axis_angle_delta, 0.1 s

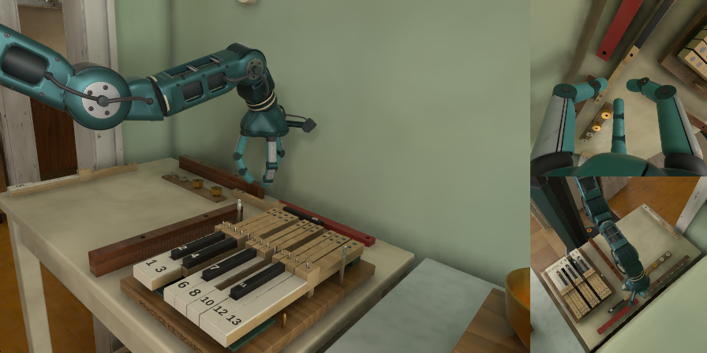R 480 -476 74, -2 0 -100, -81 58 2, 32, tips 0 -28 153, 20 11 152, -20 11 153. Base. Camera -321 -524 358, 94 5 -33, 7 -100 6

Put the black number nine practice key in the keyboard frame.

position: 0.4 0.2 -1.3; rotation: -0.07 -0.37 -0.93 3.8; gripper: 2.8; thumb: 0.0 0.2 0.0; index: 0.1 0.0 0.0; middle: -0.1 0.0 0.0
base: 0.0 0.0 0.0
